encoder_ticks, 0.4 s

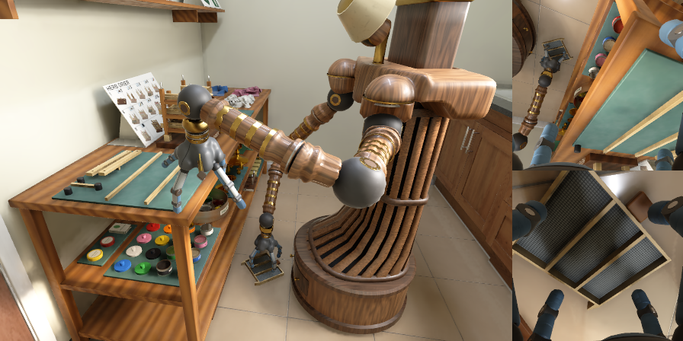R joints 41 45 -135 75 42 -48 -43, 433 -147 64, 0 0 -100, -43 90 0, 154, tips 0 -87 179, 86 0 179, 0 86 179, -86 0 179. L joints 66 90 -71 96 103 -99 -91, 673 405 862, 5 -25 -97, 56 81 -18, 180, tips 0 100 179, 146 0 157, 0 -99 179, -146 0 158. Torso joints 9. Base. Camera 536 1191 1302, -3 -90 -44, -100 3 0
2515,2556,510,2896,2522,1502,1561,154,0,-87,179,86,0,179,0,86,179,-86,0,179,2801,3074,1243,3139,3223,926,1009,180,0,100,179,146,0,157,0,-99,179,-146,0,158,9,0,0,2048

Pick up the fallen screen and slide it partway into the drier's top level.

2515,2556,510,2896,2522,1502,1561,194,0,-107,179,109,0,180,0,107,179,-109,0,180,2801,3074,1243,3139,3223,926,1009,180,0,100,179,146,0,157,0,-100,179,-146,0,158,9,0,0,2048
